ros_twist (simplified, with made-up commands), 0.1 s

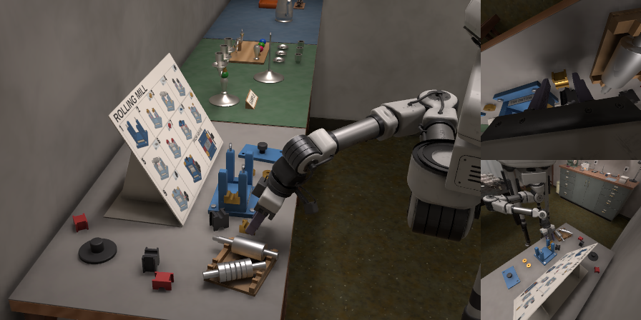R 630 -68 27, 44 5 -90, -11 99 0, 44. Base. Camera 227 910 788, 36 -79 -49, -91 -42 1

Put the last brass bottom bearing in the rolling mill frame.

twist: {linear: {x: 0.003, y: 0.003, z: -0.010}, angular: {x: 0.00, y: 0.00, z: 0.00}}
gripper: {position: 0.044}
cmd_vel: {linear: {x: 0.000, y: 0.000}, angular: {z: 0.00}}
